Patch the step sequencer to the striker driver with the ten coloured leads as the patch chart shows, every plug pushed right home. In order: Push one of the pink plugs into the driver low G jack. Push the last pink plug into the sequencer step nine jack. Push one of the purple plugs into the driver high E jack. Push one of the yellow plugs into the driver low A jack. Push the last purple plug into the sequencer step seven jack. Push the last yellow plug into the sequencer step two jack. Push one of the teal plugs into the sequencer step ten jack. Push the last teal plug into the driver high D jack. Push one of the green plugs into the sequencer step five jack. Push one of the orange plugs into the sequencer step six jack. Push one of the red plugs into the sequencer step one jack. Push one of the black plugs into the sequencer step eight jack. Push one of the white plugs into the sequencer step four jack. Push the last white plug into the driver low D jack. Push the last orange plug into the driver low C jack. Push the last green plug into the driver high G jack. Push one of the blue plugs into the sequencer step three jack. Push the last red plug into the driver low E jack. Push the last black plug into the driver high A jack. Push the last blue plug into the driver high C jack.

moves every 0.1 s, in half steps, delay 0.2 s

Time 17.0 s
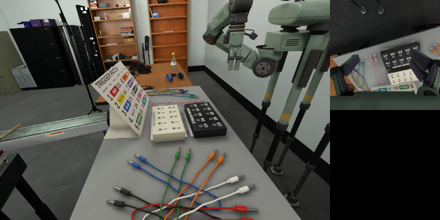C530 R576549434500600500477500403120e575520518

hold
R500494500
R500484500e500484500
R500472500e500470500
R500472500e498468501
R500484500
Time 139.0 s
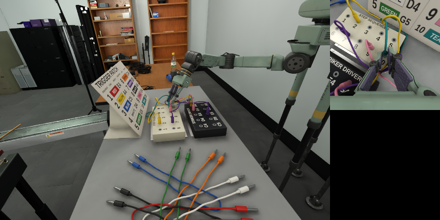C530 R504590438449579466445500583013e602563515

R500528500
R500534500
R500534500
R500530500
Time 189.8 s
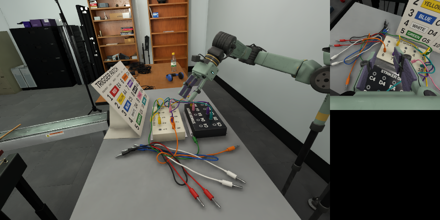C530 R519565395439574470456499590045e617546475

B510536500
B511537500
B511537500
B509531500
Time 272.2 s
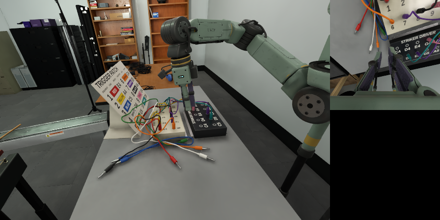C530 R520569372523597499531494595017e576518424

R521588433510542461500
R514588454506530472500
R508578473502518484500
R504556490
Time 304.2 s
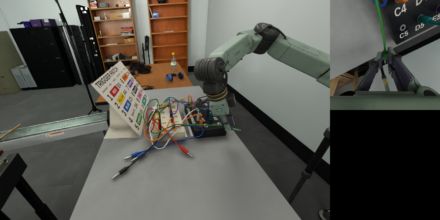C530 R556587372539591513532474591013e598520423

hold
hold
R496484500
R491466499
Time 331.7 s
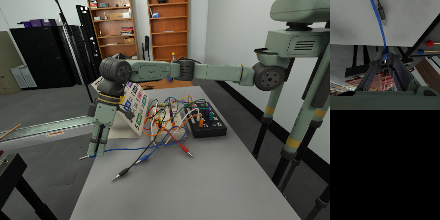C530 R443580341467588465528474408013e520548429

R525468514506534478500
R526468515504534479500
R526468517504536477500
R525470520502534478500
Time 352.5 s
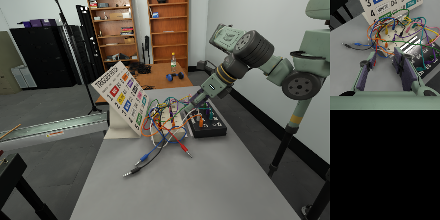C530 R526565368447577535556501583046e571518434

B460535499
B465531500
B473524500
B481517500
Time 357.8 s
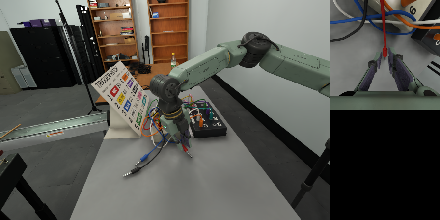C530 R511601362523597510580476554018e576527398

R499506503
hold
hold
R500500500500500500482
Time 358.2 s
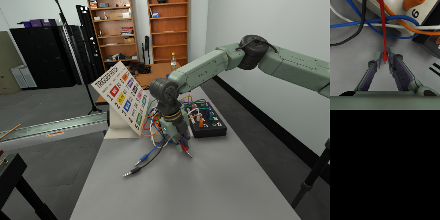C530 R511603363523597510580476554018e576528398

hold
hold
hold
hold
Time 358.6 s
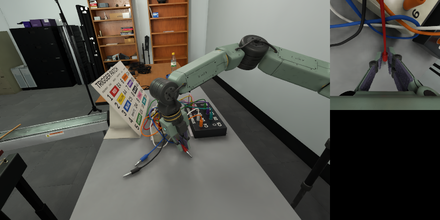C530 R511603363523597510580476554014e576528398

hold
hold
hold
hold
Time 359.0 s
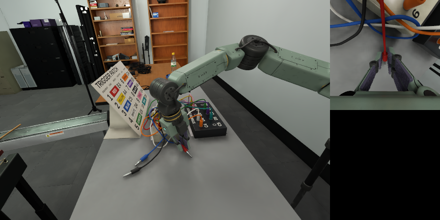C530 R511603363523597510580476554013e576528398

R508490493
R517480482
R530476468e509484507
R541482457e508498514
R549490450e507500512
R555494443e505498507
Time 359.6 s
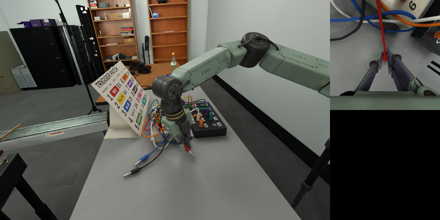C530 R515599359522597510580476554013e577526400

R553496444e500506506
R547498451e499512507
R535500464e499508503
R527500472
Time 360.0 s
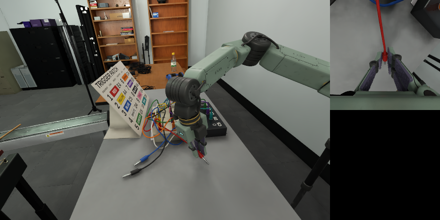C530 R524598348522597510580476554013e578526401

R515498483
R506500493
hold
R500500500
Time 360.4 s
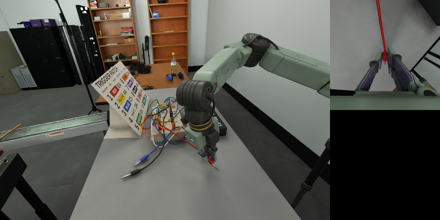C530 R530598342522597510580476554013e578526401

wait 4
R502484504
R504468509
R507444517502500504500e516478513
R510430524505496507500e519484520
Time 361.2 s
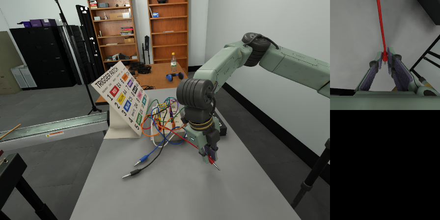C530 R530596343523597510580476554013e578526401

R512422534512492514500e528470521
R515426542521488520500e532464521
R512430547525486524500e536464524
R510436552524484527500e541466527
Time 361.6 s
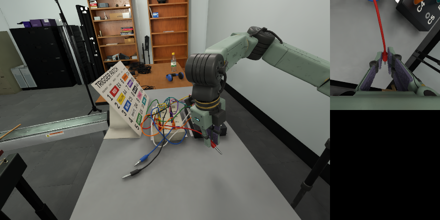C530 R532582348515598516580479556013e583521405

R509446559524484527500e543480537
R508450568525486529500e548484543
R507458575523486530500e556482547
R503464583523486530500e558494552
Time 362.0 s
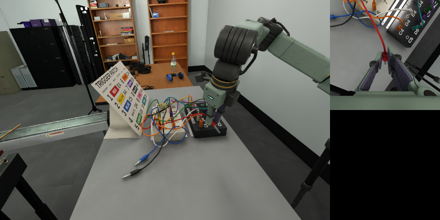C530 R535568361491593535577484562013e594514413

R503474587522488528500e556512559
R500486591520488529500e563514559
R498496596522490532500e575508558
R498504591522490532500e577510553
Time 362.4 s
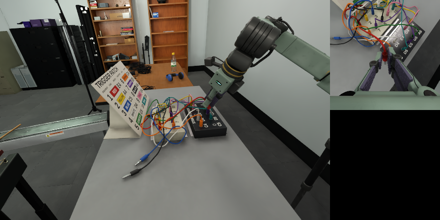C530 R536563377471584546574489567013e603514421

R496516592522490532500e575528556
R495524584519490531500e564554558
R497534577520490533500e560560553
R497544568520490533500
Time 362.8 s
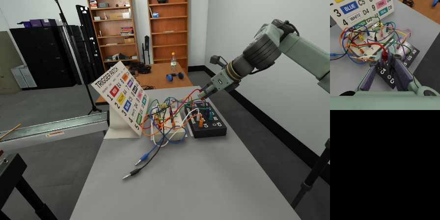C530 R535564396451568554570494571013e619517433

R498550555515494526500
R498554544509496518500
R499546529504498509500
R500534515
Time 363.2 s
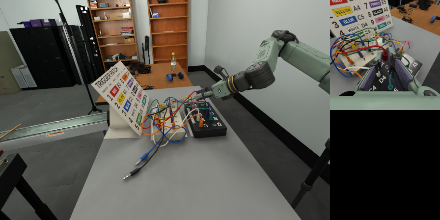C530 R535575410435548558566499575013e632530442

R500520506
R499512503
hold
hold
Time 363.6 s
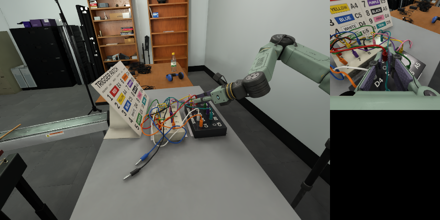C530 R535579411434547558566500575013e633532443

hold
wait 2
R490498487500502504500
R481498475
R477502470
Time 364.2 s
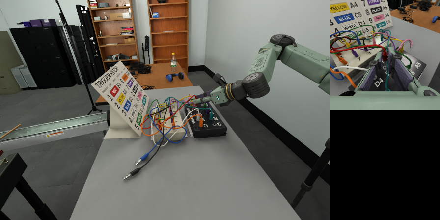C530 R535580411434547558566500575013e632533443

R482508477
R490518487
R497526497501500502500
R504524505
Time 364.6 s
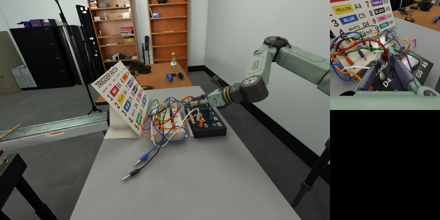C530 R530580406433546559567501575013e624534441

R511516511e516500507
R516508517
R518506523499500498500
R517506521
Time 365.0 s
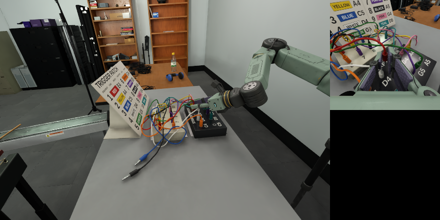C530 R532584408433545559567502574013e626535442

R514504518
R508504510
hold
hold
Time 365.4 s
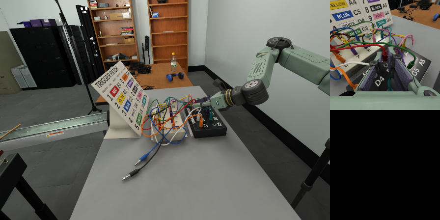C530 R535585411433546559567502575013e630535443

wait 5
R498502501
R498512501
R500522500497500497500
R501522502491500489500
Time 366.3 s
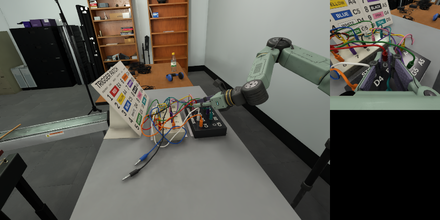C530 R535585411433546559567501575013e631535444

R499516503484500481500
R500508500479500474500
R502510499475500471500e511490500
R502510499475500469500
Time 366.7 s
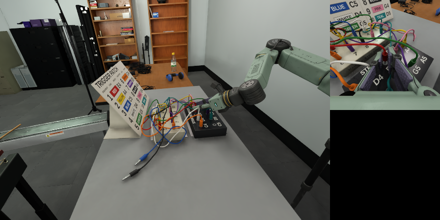C530 R534589412436553556567501574013e631537444

R502508499475500471500
R502512499484500481500
R503520497
R503528497
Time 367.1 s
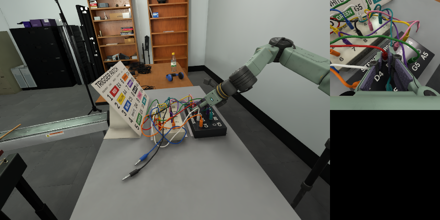C530 R534590412448572546567501574013e632535444

R503532497
R502530499
R502524499
R502520499
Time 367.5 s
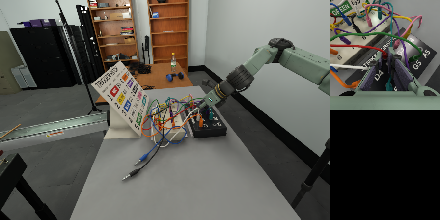C530 R534593412450574545567501574013e632537444

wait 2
R500510500497500499500
R498500501500500500510
R498498501500500500508
hold
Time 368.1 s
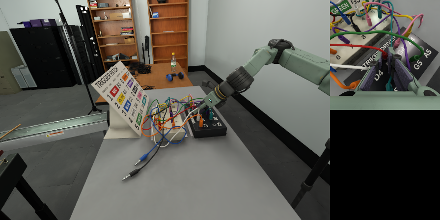C530 R534593412450574544567501574013e632537444

hold
R502498499
R508488493
R517474484
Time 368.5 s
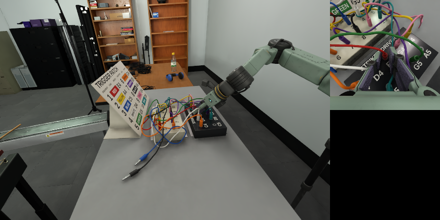C530 R534593412450574544567501574021e632537444

R527460476
R534450471
R532446472
R525444477
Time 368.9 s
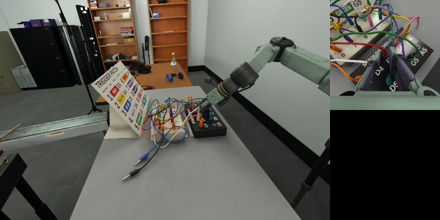C530 R537588409450574544567501574021e633534444

R512430476493510499500
R497418471483520496525
R480420467472532494500
R469438467465542493500
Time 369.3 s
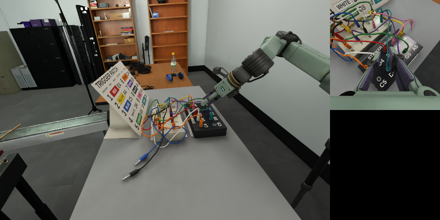C530 R542576404451575544569502573021e634528442

R457454463460546492500
R449464458461546494500
R439470449461546494500
R430480444463546493472
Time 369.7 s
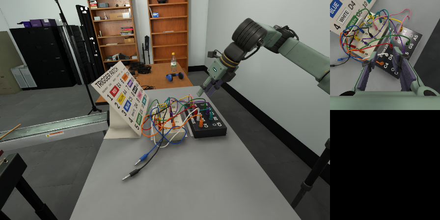C530 R537562397465586537585513550044e622523437

R421490439463546493500
R417498434463544493500
R414506431464542495500
R411514430464542497500
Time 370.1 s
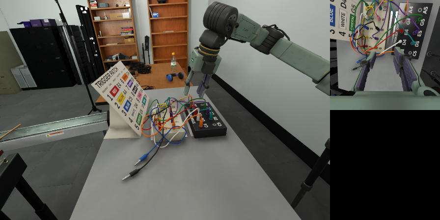C530 R522557386479596521597518514046e604522427

R412522432466540496500
R415528433468538496500
R415534433469538498500
R417540434467538498500
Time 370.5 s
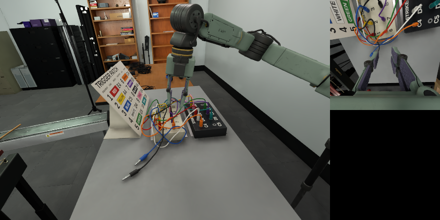C530 R504560372487599501597513480028e587526414

R418548436467538498500
R420554440466540496500
R425558444464542497500
R431564448462544496500
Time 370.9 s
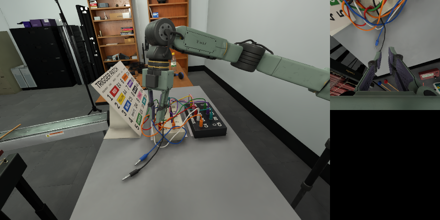C530 R485569357487597479586500450018e573536398

R439574456462546496500
R447582461464544497500
R464578476476530499500
R479570485485516500500
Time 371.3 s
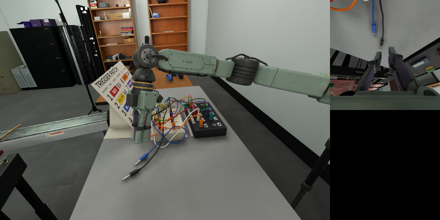C530 R471582347481589459566481428018e569548393

R489554494
R497536499499502503500
R500518500
R501510502
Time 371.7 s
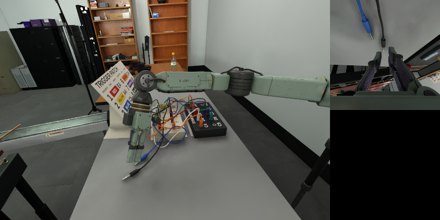C530 R467595344477585453558473423018e568555393

hold
hold
hold
hold
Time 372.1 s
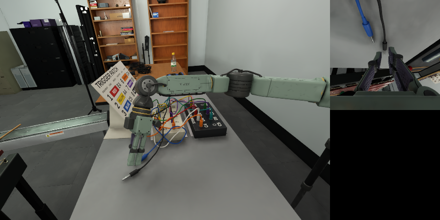C530 R467597344476585453558474423018e569556395

hold
R501514497
R502526495
R504532494
R504528494
R504524494
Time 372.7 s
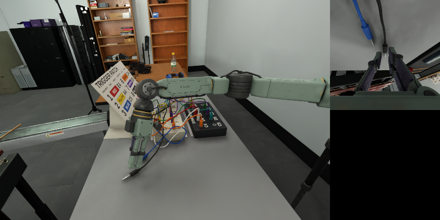C530 R467601344476585453558474423018e569557395

R502518495
R502510499
R502506499
R500504500
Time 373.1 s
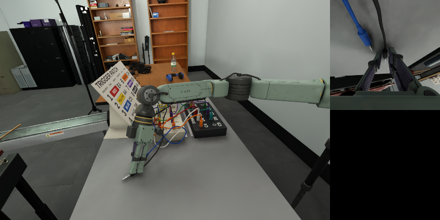C530 R468605343476585453558474423018e569560396

hold
hold
R500500500500500500482
hold
hold
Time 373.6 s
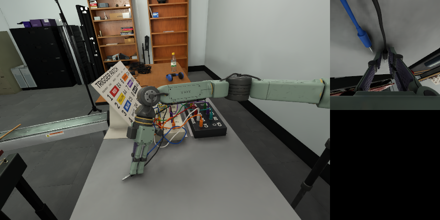C530 R468606343476585453558474423018e569561396

hold
hold
hold
hold
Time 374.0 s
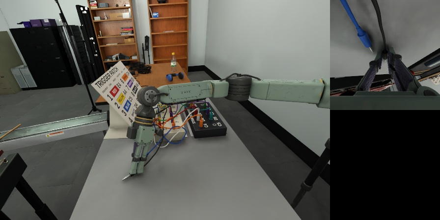C530 R468606343476585453558474423013e569561396

hold
R504488490500496500500
R510474477500490500500
R521460455500482500500
R531458438500476500500
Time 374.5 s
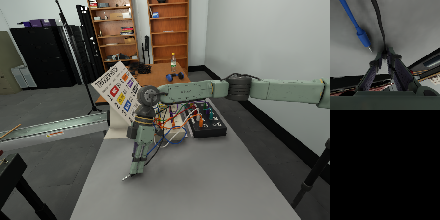C530 R469604341477585453559474424013e569560396

R540464423500472500500
R549470418499470498500
R559474418499468498500
R571478424499468498500e500506496
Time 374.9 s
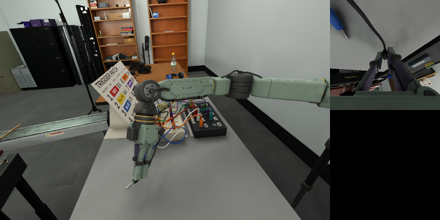C530 R476596326487585449573474437013e567556391

R579482434498470501500
R580488446498472501500
R570490459499476498500
R557494470499480498500
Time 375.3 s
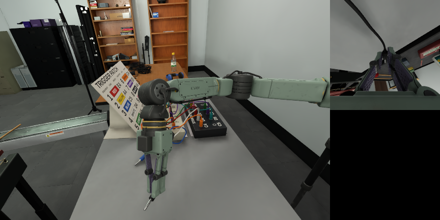C530 R489592313496585448584474452013e567557391

R541496479499486498500
R528498484499490498500
R516498491
hold
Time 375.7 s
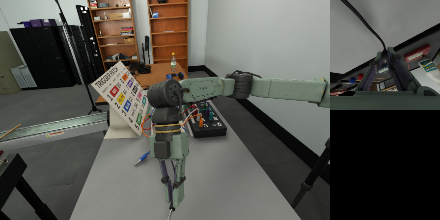C530 R501591307504585448589474464013e568557393

hold
hold
hold
R505486502
R513470506
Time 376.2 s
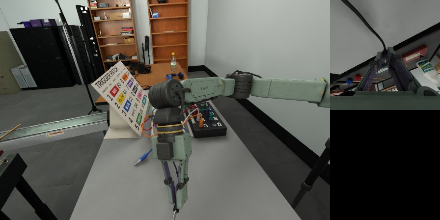C530 R501591306505585448590473465013e568557393

R526450515501498502500
R537438526505496502500
R544428540512492504500
R550428549522486506500
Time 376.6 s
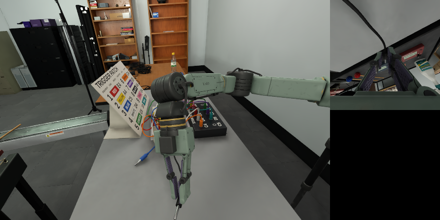C530 R505584308504585448590475465013e570553397

R550434553529480508500
R547442557532478509500
R545446564532478509500
R546450570532480511500e534422521
